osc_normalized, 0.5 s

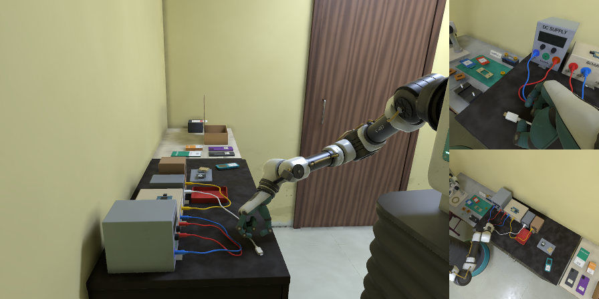R 365 -299 31, -5 48 -88, 99 10 0, 14, tips 17 27 106, 17 68 107, 6 43 74, -10 40 66, -22 39 60. Base. Camera 595 436 538, -17 -94 -30, -98 17 1

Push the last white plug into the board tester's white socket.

[-0.009, 0.113, -0.155, 0.001, 0.000, -0.014, 0.70, 0.000, 0.000, 0.000, 0.000, 0.000, 0.000, 0.000, 0.000, 0.000, 0.000, 0.000, 0.000, 0.000, 0.000, 0.000, 0.000, 0.000, 0.000]
